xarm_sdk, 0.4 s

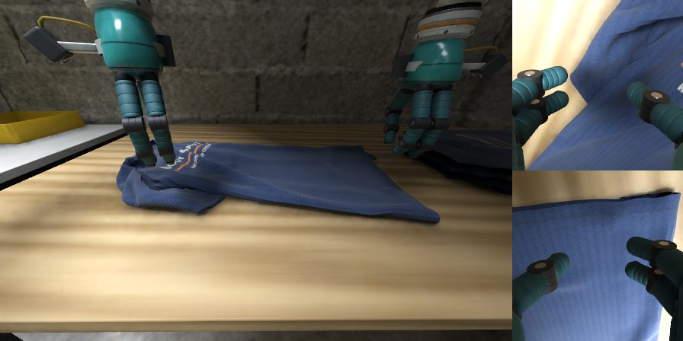R 494 -258 100, -1 0 -100, -98 21 1, 46, tips 0 -32 145, 12 32 146, -12 31 147. L 432 142 113, -1 0 -100, 92 40 -1, 49, tips 0 34 145, 12 -32 146, -12 -32 146. Base. Head 0 28. Camera 195 0 199, 88 0 -47, 0 -100 0
right.set_servo_cartesian([493.8, -258.1, 100.2, 179.6, 0.1, -102.4])
right.set_gripper_position(313)
right.move_thumb(0.0, -32.1, 145.2)
right.move_index(11.5, 31.6, 146.5)
right.move_middle(-11.5, 31.3, 146.6)
left.set_servo_cartesian([432.5, 141.7, 112.9, -179.5, -0.1, 113.8])
left.set_gripper_position(331)
left.move_thumb(0.0, 33.7, 145.2)
left.move_index(11.5, -32.4, 146.3)
left.move_middle(-11.5, -32.5, 146.4)
base.move(0.0, 0.0, 0.0)
head.move(0.1, 28.0)

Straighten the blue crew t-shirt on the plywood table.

right.set_servo_cartesian([510.1, -260.3, 82.3, 179.7, 0.1, -101.8])
right.move_thumb(0.0, -32.7, 145.3)
right.move_index(11.5, 31.3, 146.5)
right.move_middle(-11.5, 30.9, 146.6)
left.set_servo_cartesian([434.4, 138.8, 93.1, -179.5, -0.1, 130.5])
left.set_gripper_position(333)
left.move_thumb(0.0, 33.9, 145.2)
left.move_index(11.5, -32.4, 146.2)
left.move_middle(-11.5, -32.1, 146.2)
base.move(-0.2, -0.1, 0.0)
